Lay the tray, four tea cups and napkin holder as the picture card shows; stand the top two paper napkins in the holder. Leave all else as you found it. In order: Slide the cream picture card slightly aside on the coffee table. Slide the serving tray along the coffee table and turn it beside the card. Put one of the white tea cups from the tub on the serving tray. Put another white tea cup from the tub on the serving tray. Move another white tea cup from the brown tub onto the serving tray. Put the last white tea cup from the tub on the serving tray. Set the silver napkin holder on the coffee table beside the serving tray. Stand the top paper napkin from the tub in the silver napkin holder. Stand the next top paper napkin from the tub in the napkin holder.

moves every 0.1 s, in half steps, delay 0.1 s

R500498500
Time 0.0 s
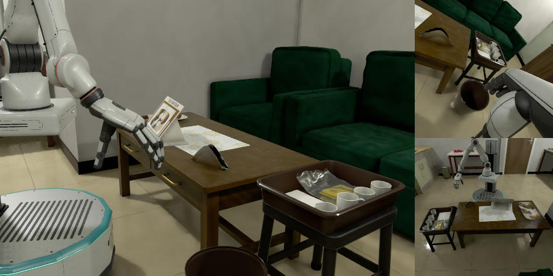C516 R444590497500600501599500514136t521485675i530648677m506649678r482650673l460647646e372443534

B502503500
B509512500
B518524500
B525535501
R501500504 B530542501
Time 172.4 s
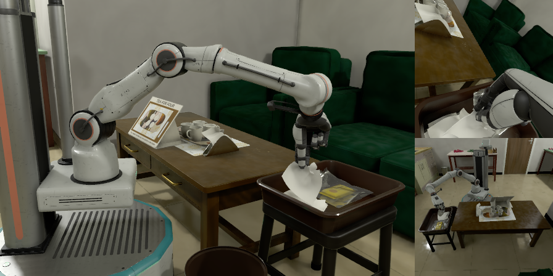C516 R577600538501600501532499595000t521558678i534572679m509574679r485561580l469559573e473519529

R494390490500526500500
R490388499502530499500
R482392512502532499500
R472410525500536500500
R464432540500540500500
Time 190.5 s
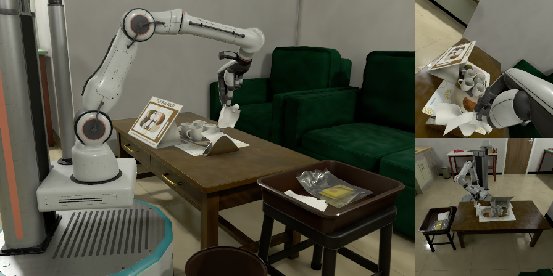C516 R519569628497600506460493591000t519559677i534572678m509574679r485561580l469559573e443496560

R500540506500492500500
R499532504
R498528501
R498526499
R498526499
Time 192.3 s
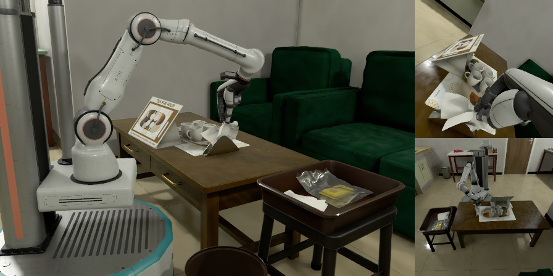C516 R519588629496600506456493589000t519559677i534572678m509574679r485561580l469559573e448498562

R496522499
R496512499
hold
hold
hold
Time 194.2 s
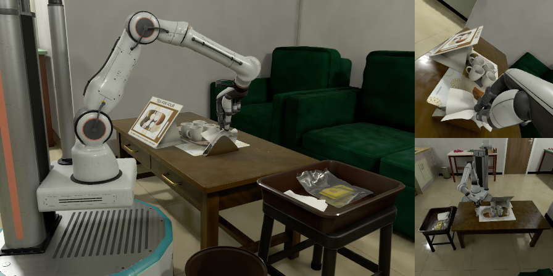C516 R518596628498600504463495593000t520559677i534572678m509574679r485561580l469559573e447498562

R497510495500510500500
R497510495500508500500
R499508496499508498500
hold
R499498498500502500500
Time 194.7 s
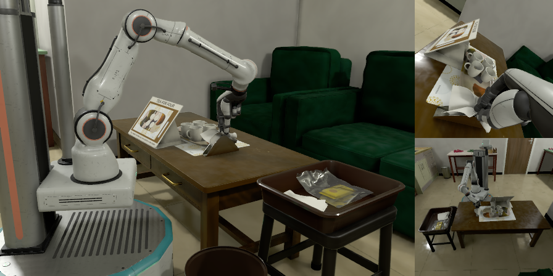C516 R518599627499600503471497596000t520559677i534572678m509574679r485561580l469559573e444496561

hold
hold
hold
hold
hold
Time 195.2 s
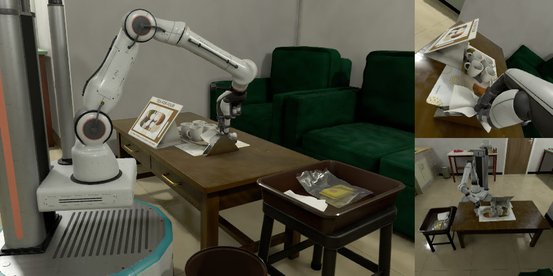C516 R518599627499600503471497596000t520559677i534572678m509574679r485561580l469559573e444496561

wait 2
R501498498t503508497i499500499m500498497r500499502l501499502
R502496494t502491499i500513500m500511498r500498506l501498505
R502494492t502478500i500520501m500520500r500497511l501497509
R502490492t501476501i500521500m500518500r500498507l500498506
R500486494t500485500m500512500r500500503
R499478496500496500500r500500503l501500502
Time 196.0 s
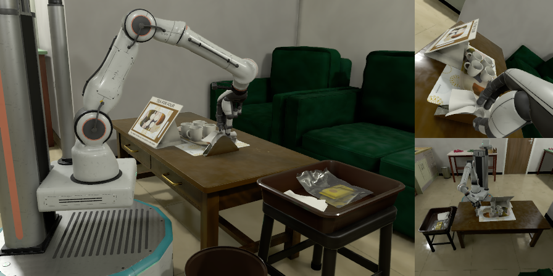C516 R519597625499600503471496596034t521538677i534594679m509594678r486558590l469556581e444496560

R498468499500492500500
R496464505500488500500r500500503l501500503
R497464510500484500500r500500502
R497472510500484500500
R495480509500490500500
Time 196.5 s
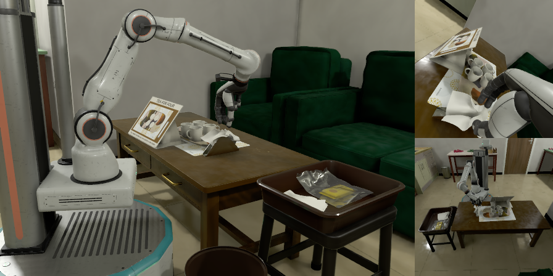C516 R518589627499600503462496592040t522536677i534597678m509597678r486558593l470556584e444496561

hold
R498494499499498502500
hold
R501498498500500500500
Rt500497500i500503500m500503500
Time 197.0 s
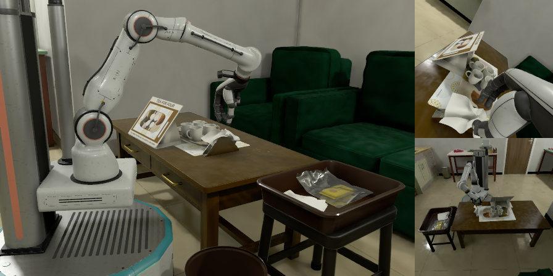C516 R518587628498600503458496591040t522536677i534597678m509597678r486558594l470556585e445497562

R496502499500498500500t500492500i500508500m500508500
R494504498500494500500t500487500i500513500m500513500
R494504498498492499500t500484500i500516500m500516500
R497502497498494499500t500483500i500517500m500517500
R496502499501494498500t500483500i500517500m500517500
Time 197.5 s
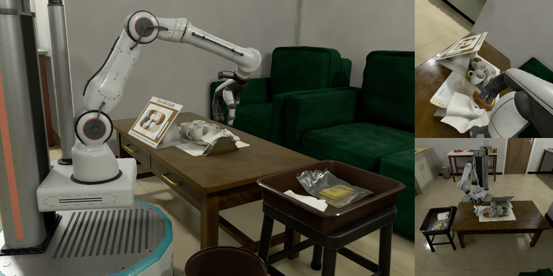C516 R517588627498600502454497589073t521520677i534614678m509614678r486558594l470556585e446497562

R496502499501494498500t500487500i500512500m500512500
R494502498498494499500t500493500
R497502497498494499500
R496502499500494500500
R494502498500494500500
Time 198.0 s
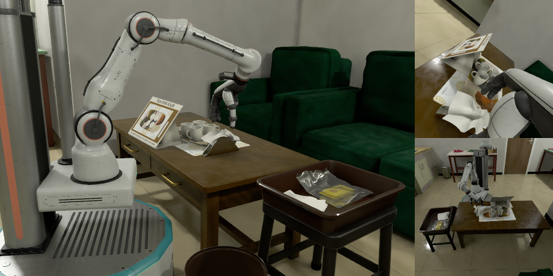C516 R517590627499600501449498586103t521504677i534629679m509629678r486558594l470556585e446498563

R494502498500492500500
R496502499498492499500
R497504497498494499500
R495504496500494500500
R495504496500494500500
